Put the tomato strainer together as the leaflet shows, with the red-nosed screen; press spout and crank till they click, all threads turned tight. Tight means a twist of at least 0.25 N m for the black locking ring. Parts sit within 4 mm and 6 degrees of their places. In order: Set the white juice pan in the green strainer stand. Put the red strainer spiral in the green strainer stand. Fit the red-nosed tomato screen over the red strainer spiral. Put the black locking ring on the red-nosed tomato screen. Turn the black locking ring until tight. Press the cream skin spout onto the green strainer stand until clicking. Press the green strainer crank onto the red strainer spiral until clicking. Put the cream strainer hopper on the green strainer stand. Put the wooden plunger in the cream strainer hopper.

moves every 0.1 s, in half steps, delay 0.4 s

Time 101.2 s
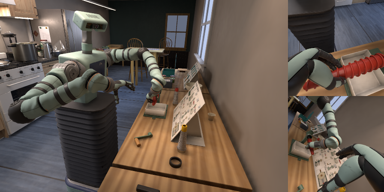C521 R478567433530588537566453559081t513490603i518589604m503590605e385568391 L521606510545572552588455487020t512479604i520446605m505446604e500532542

L503496521
L500496512
L498496505
hold
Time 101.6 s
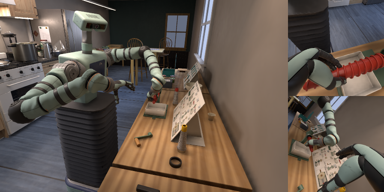C521 R478567433530588537566453559081t513490603i518589604m503590605e385568391 L522606517546571553588455485020t512479604i520446605m505446604e503529549

hold
L502496503
L505494504
L507494508
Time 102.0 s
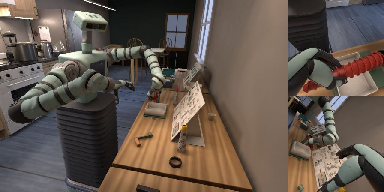C521 R478567433530588537566453559081t513490603i518589604m503590605e385568391 L523606521546572553588455486020t514479604i520446605m505447604e503529551

L506494510
L504494516
L502496520
L501498522
